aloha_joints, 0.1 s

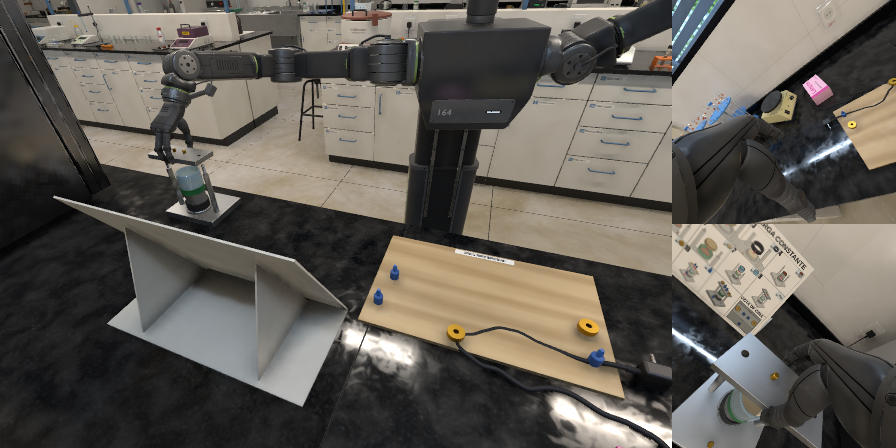R joints 102 117 -89 80 96 -65 -23, 269 -710 1080, 0 0 -100, 96 -28 0, 56, tips 13 6 105, 20 75 105, 6 75 105, -8 36 47, -19 35 43. L joints -5 118 29 121 100 -65 46, 443 289 1239, 0 0 -100, -100 0 0, 81, tips 13 10 103, 18 -89 104, 3 -90 105, -11 -90 102, -24 -88 86. Torso joints 772. Base. Camera 993 -233 1424, -79 -11 -60, -11 99 -5
[-0.092, 2.058, 0.499, 2.119, 1.738, -1.140, 0.801, 1.00, 0.013, 0.010, 0.103, 0.018, -0.089, 0.104, 0.003, -0.090, 0.105, -0.011, -0.090, 0.102, -0.024, -0.088, 0.086, 1.777, 2.041, -1.557, 1.404, 1.684, -1.142, -0.395, 0.70, 0.013, 0.006, 0.105, 0.020, 0.075, 0.105, 0.006, 0.075, 0.105, -0.008, 0.036, 0.047, -0.019, 0.035, 0.043, 0.772, 0.000, 0.000, 0.000]

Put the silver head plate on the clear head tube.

[-0.091, 2.056, 0.498, 2.119, 1.737, -1.141, 0.800, 1.00, 0.013, 0.010, 0.103, 0.018, -0.089, 0.104, 0.003, -0.090, 0.105, -0.011, -0.090, 0.102, -0.024, -0.088, 0.086, 1.775, 2.039, -1.559, 1.405, 1.681, -1.141, -0.397, 0.51, 0.015, 0.038, 0.099, 0.019, 0.058, 0.104, 0.005, 0.059, 0.103, -0.008, 0.035, 0.047, -0.018, 0.035, 0.042, 0.772, 0.000, 0.000, 0.000]
